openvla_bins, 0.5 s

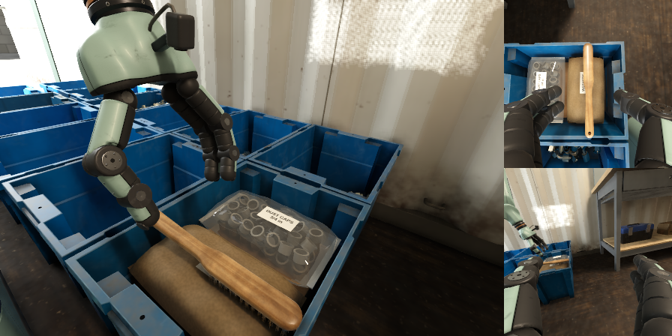R -164 177 -236, 72 -20 67, 65 53 -55, 152, tips 0 -92 177, 15 90 178, -15 90 178. L -77 19 287, 27 93 26, -55 37 -75, 90, tips 0 57 177, 15 -55 178, -15 -55 178. Camera 567, 4 -88 -47

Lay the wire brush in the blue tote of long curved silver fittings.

128 128 128 128 128 128 255 128 128 128 128 128 128 128 128 128 141 162 134 128 132 131 121 128 121 128 128 135 128 128 135 128
